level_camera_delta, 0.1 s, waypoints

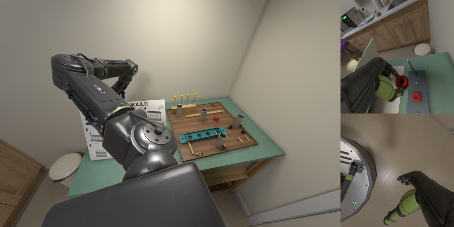R 197 987 -372, -74 67 1, 67 74 -8, 96, tips 15 -12 123, 21 106 124, 4 106 125, -13 107 122, -28 104 102. L -315 408 569, -8 99 12, 79 -1 62, 16, tips 15 -25 124, 15 -66 125, 7 -46 62, -10 -44 56, -22 -42 51. Base. Head 73 42. Camera 1425, 0 67 74, 100 0 0

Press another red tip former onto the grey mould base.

R500500500500500500500t500500500i500500500r500500500 L468562512500473501484t502480494i504518494m500501501r500500500l501500501 B500500500 E498500
